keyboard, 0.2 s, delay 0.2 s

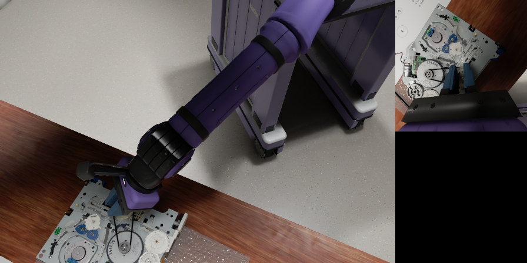R -159 679 272, -55 81 -19, -34 -1 94, 13. Camera 780, 0 84 55, 100 0 0

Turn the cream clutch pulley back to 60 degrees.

> s1 q7 x3
